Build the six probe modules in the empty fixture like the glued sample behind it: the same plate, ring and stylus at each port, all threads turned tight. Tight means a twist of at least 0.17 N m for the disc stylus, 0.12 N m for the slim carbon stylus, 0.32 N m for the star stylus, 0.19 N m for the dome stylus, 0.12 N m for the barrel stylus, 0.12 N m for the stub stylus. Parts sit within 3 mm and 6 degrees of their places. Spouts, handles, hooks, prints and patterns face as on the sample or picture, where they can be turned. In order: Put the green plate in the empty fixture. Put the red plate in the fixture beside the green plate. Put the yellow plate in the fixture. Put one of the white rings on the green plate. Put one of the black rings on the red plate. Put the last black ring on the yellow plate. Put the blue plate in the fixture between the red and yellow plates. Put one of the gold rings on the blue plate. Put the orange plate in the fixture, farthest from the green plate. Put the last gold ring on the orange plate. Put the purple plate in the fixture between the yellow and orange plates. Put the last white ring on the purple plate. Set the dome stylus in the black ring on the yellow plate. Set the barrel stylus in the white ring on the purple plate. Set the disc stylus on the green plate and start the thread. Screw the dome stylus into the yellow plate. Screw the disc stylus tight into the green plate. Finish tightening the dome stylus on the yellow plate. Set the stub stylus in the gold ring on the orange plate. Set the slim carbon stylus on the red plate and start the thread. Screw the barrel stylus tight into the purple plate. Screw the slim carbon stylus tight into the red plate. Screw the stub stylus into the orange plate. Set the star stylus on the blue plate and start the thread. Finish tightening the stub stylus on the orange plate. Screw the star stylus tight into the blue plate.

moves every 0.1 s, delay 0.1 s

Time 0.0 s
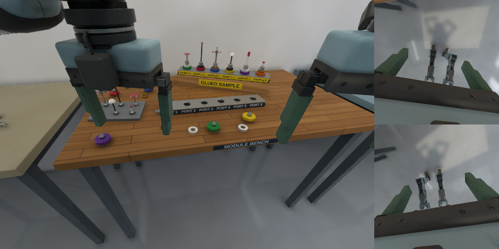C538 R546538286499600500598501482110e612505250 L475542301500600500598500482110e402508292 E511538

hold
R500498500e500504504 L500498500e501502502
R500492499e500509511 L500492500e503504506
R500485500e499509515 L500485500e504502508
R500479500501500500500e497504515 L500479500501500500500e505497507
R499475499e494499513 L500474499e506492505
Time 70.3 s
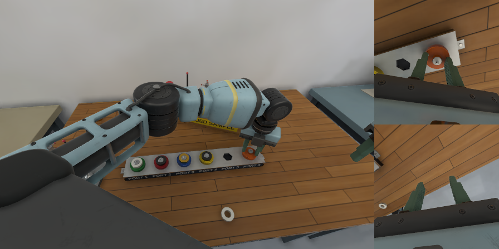C545 R616588304500600500598500480051e629538228 L556619333500600500592500460034e482554316 E524545

L478470507500495500500e476480515
L464480513500493500500e463487519
L453496516499493500500e454496521
L449503518500493500500
L449505517500493501500
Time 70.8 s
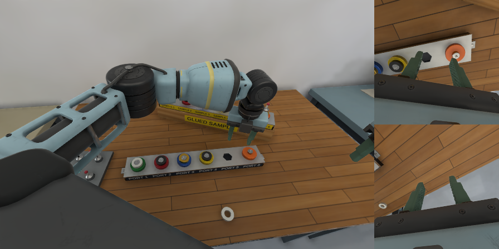C545 R616588304500600500598500480051e629538228 L542609338500600500595500469055e466548325 E524545

L450503517500494501500
L449504517499494500500e452500506
L449505517499493500500e453499503
L449505518500493500500e455499501
L449505517500493501500
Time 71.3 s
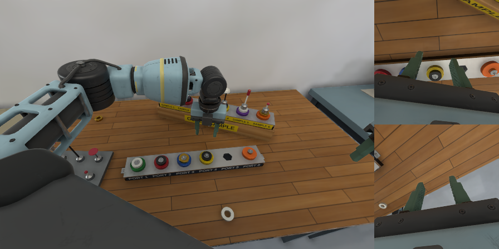C545 R616588304500600500598500480051e629538228 L513611348500600500598500482055e438548330 E524545

L449503518500493500500
L450504518500494500500
L449505518500493501500
L449504517500493500500e463498489
L449504518500493500500e465497488
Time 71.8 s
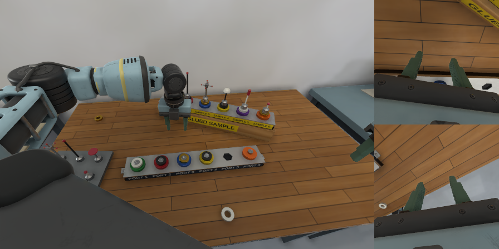C545 R616588304500600500598500480051e629538228 L485614357500600500600500495055e415549327 E524545

L450504518500494500500e468499487
L449506517500494501500e469501486
L449504518500493500500e472500486
L449504518500493500500
L449504518500493500500
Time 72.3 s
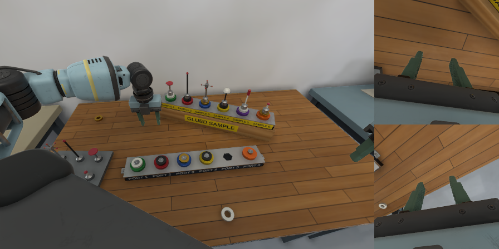C545 R616588304500600500598500480051e629538228 L456616366500600500600500508055e397549319 E524545

L450505517500493500500
L450504518500493500500
L449504518500493501500
L449505517500494501500e490499492
L449504518501494500500e492498494
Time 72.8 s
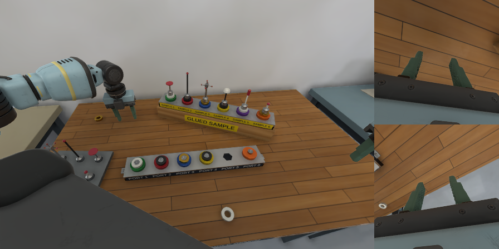C545 R616588304500600500598500480051e629538228 L428618376500600499598500521055e387550313 E524545

L450504518501493500500
L450505517500493500500
L451504517500493500500
L456504516500493501500
L468503512501493501500
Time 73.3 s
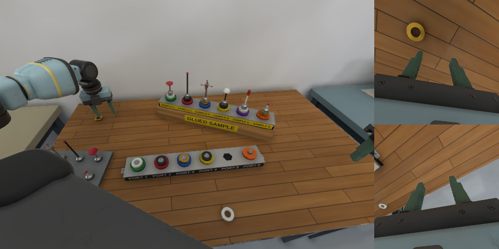C545 R616588304500600500598500480051e629538228 L400621385501600499594500533055e385551312 E524545

L479502508501494500500
L490501503
L498501501500499501500
hold
hold
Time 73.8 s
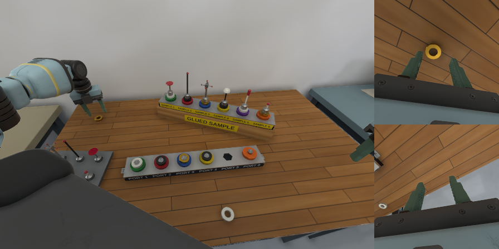C545 R616588304500600500598500480051e629538228 L389622389500600500591500541055e388553313 E524545

L499504500
L496509499
L495515498
L496518499
L498515500
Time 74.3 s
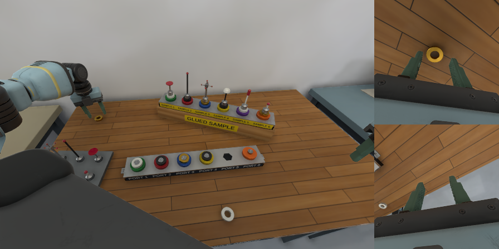C545 R616588304500600500598500480051e629538228 L388626388500600500591500541055e388554313 E524545

L499510500
hold
L500501499
L500500499500500500460
L500500500500500500460
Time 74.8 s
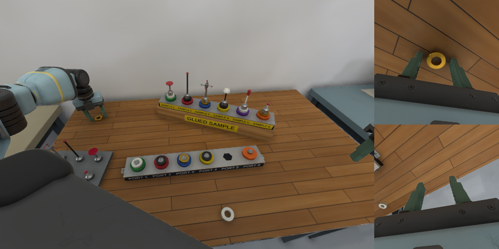C545 R616588304500600500598500480051e629538228 L387630388500600500591500541055e389556314 E524545

L500500500500500500460
L500500500500500500460
hold
hold
L500499500
L500492500
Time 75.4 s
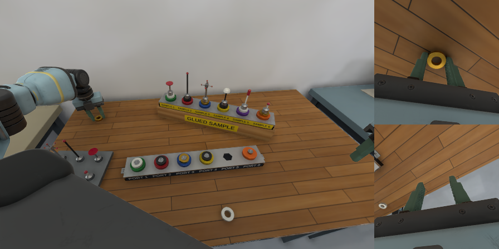C545 R616588304500600500598500480051e629538228 L387630388500600500591500541036e389556314 E524545

L502483499e495489498
L512475496
L526471491
L539479486
L547489484
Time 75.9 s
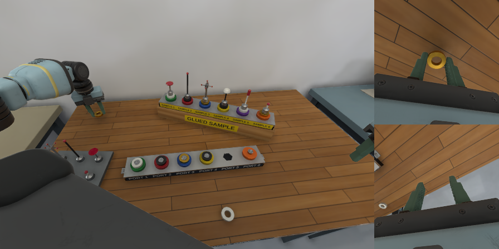C545 R616588304500600500598500480051e629538228 L393621387500600500591500541036e385551311 E524545

L551495483
L552496483e502496502
L551496483e505495504
L551496482499500499500e509498508
L551496482e511499509
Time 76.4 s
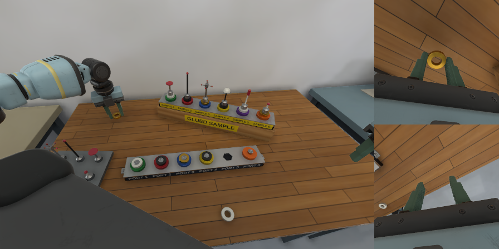C545 R616588304500600500598500480051e629538228 L421617377500600501591500541036e384549311 E524545

L552497482e515499511
L552496483
L551496483
L551497482
L551496483
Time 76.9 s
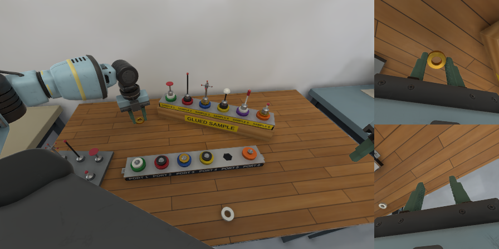C545 R616589304500600500598500480051e629538228 L449615368500600500591500541036e393549317 E524545

L551496483e530497516
L551496483499500500500e533496516
L551496483e536498515
L551496483
L551495483
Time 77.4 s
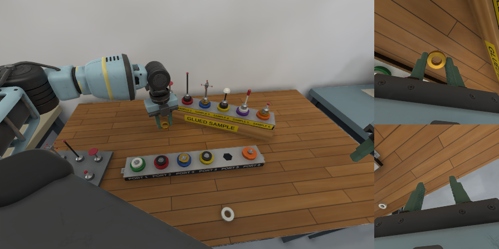C545 R616588304500600500598500480051e629538228 L478613359500600499591500541036e410548325 E524545

L551497482
L551497483
L552496483e545497505
L551496483e547496503
L551496483e547498500
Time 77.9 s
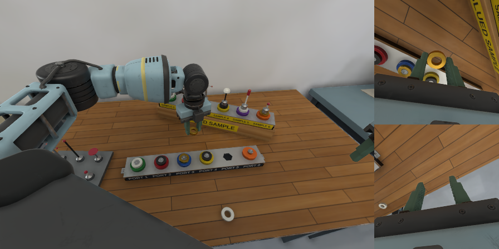C545 R616588304500600500598500480051e629538228 L506611349500600500591500541036e432548330 E524545

L550497483e548500497
L551495483e548499493
L551496482500500500500e550500489
L551496483e550500486
L549497484e548500483
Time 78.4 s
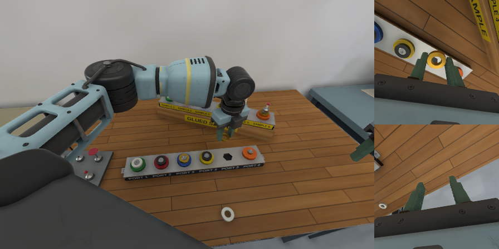C545 R616588304500600500598500480051e629538228 L535609340500600500591500542036e460547327 E524545

L545497485e545500480
L534496489
L521499492
L509501497
hold
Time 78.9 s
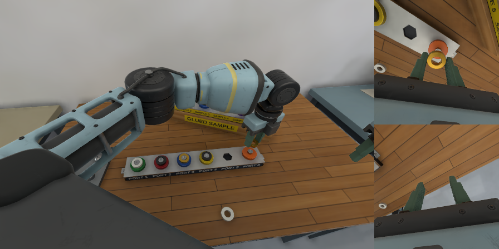C545 R616588304500600500598500480051e628538228 L556607333500600500591500542036e481548318 E524545

L500499501
L500499500
L500500500
L500506500
L500513500
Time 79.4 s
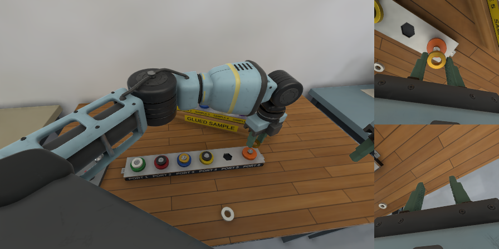C545 R616588304500600500598500480051e629538228 L557608333500600500591500541036e481548317 E524545

L500519500
L500522501
L500519500
L501512500
L500509500
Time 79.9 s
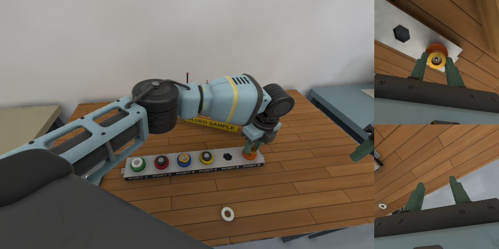C545 R616588304500600500598500480051e629538228 L557618333500600500591500541036e482553316 E524545

L500508500500500500515
L500505500
hold
L500500500
L500499500
L500495500
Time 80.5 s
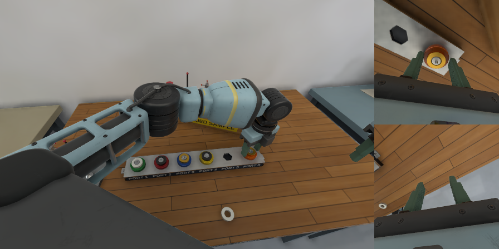C545 R616588304500600500598500480051e629538228 L557620333500600500591500541051e482555316 E524545

L500487500
L500476500e499484503
L500467500
L499461500
L499457500
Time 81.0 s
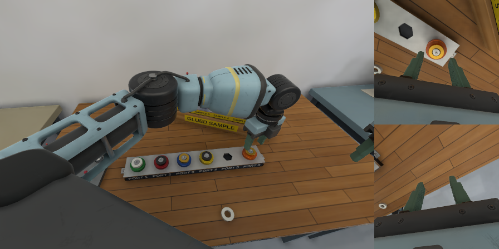C545 R616588304500600500598500480051e629538228 L557608333500600500591500541051e482549317 E524545

L500458500
L500463500
L500474500e502484498
L500484500e501488498
L500493500
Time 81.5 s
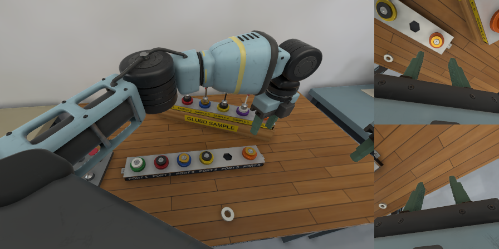C545 R616588304500600500598500480051e629538228 L557589333500600500591500542051e481539317 E524545

L500498500
hold
hold
hold
B500496505
B502489513
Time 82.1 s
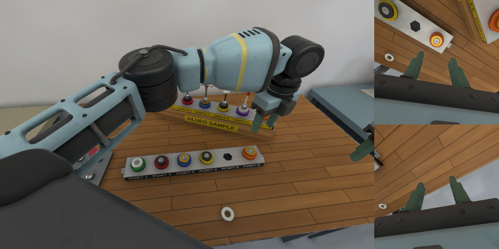C545 R616588304500600500598500480051e629538228 L557588333500600500591500542051e482538317 E524545

B503482522
B504476529
B505472535
B506469538
B506468539
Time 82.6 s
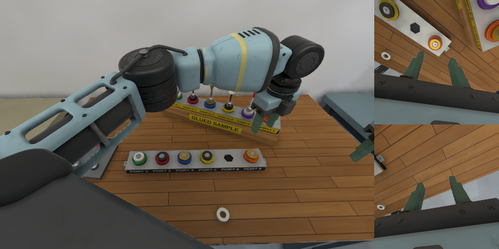C545 R616588304500600500598500480051e627538227 L557588333500600500591500542051e481538317 E524545

B506468539
B505472535
B504476529
B503482522
B502489514
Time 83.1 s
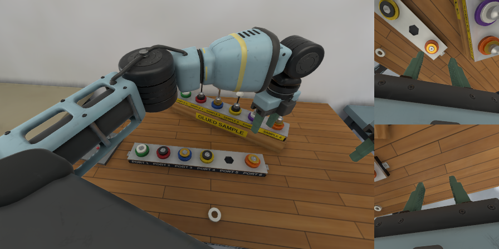C545 R616588304500600500598500480051e627538227 L556588333500600500591500542051e481538317 E524545

hold
hold
L497500500500500500492 B500500500
L492501499
L484503498
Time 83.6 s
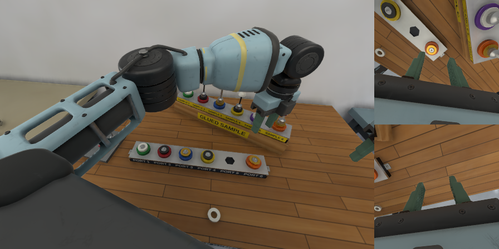C545 R616588304500600500598500480051e629538228 L556588333500600500591500542043e482538317 E524545

L469505498
L456507497
L449509496
L447510495e446502516
L446510494
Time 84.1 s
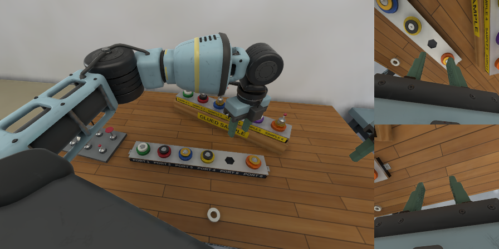C545 R616588304500600500598500480051e629538228 L535592331500600500591500542043e461540326 E524545

L446509494
L445509495
L445509495
L446510495e447503496
L447510495e448502492
